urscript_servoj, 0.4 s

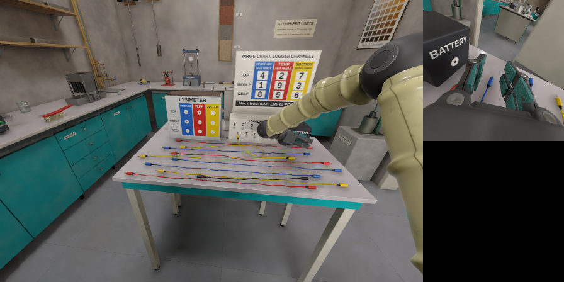R joints 130 10 17 85 84 82 129, 910 -388 932, 24 -91 -34, -97 -25 1, 40. Torso joints 441. Base. Camera 141 8 1318, 88 9 -47, 10 -99 0
servoj([2.2743, 0.1726, 0.2950, 1.4860, 1.4645, 1.4283, 2.2538])
rq_move(163)
set_torso([0.441])
set_base([0.000, 0.000, 0.0000])

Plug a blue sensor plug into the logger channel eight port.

servoj([2.2464, 0.1839, 0.2759, 1.4691, 1.4617, 1.4354, 2.2724])
set_base([0.000, 0.000, -0.0003])
